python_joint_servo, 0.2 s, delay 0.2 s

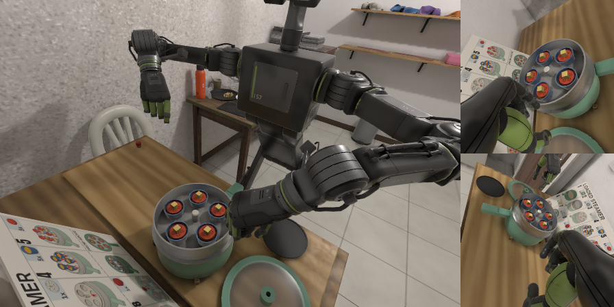R joints 92 66 -76 118 104 -67 -8, 414 -190 1067, 0 0 -100, 50 87 0, 27, tips 16 18 107, 16 76 108, 6 43 74, -10 40 66, -21 39 59. L joints 90 53 -88 90 109 -59 -32, 530 197 998, 2 -1 -100, -43 90 -1, 23, tips 15 -20 124, 15 -74 126, 6 -44 74, -9 -40 66, -21 -39 59. Torso joints 422. Base. Camera 772 302 1378, -67 -45 -59, -60 80 8
right.servo_j([1.614, 1.160, -1.332, 2.059, 1.807, -1.164, -0.141])
right.gripper.move(0.027)
right.move_thumb(0.016, 0.018, 0.107)
right.move_index(0.016, 0.076, 0.108)
right.move_middle(0.006, 0.043, 0.074)
right.move_ring(-0.010, 0.040, 0.066)
right.move_little(-0.021, 0.039, 0.059)
left.servo_j([1.579, 0.924, -1.541, 1.573, 1.899, -1.022, -0.564])
left.gripper.move(0.023)
left.move_thumb(0.015, -0.020, 0.124)
left.move_index(0.015, -0.074, 0.126)
left.move_middle(0.006, -0.044, 0.074)
left.move_ring(-0.009, -0.040, 0.066)
left.move_little(-0.021, -0.039, 0.059)
torso.move(0.422)
base.move(0.000, 0.000, 0.000)

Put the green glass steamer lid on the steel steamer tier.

right.servo_j([1.616, 1.159, -1.331, 2.057, 1.808, -1.167, -0.141])
right.move_thumb(0.017, 0.018, 0.107)
right.move_index(0.016, 0.076, 0.107)
right.move_middle(0.006, 0.043, 0.073)
right.move_ring(-0.010, 0.040, 0.065)
right.move_little(-0.021, 0.040, 0.060)
left.servo_j([1.526, 1.040, -1.591, 1.519, 1.856, -0.917, -0.534])
left.gripper.move(0.026)
left.move_thumb(0.016, -0.018, 0.124)
left.move_index(0.015, -0.075, 0.125)
left.move_little(-0.021, -0.039, 0.060)
